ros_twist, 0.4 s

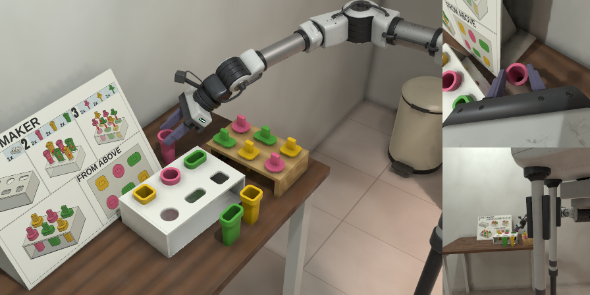R 565 680 90, 14 73 -67, 98 -18 1, 44. Base. Camera -527 980 998, 71 -29 -65, -38 -92 -1

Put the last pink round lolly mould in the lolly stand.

twist: {linear: {x: -0.009, y: 0.004, z: 0.060}, angular: {x: 0.00, y: 0.00, z: 0.00}}
gripper: {position: 0.032}
cmd_vel: {linear: {x: 0.000, y: 0.000}, angular: {z: 0.000}}
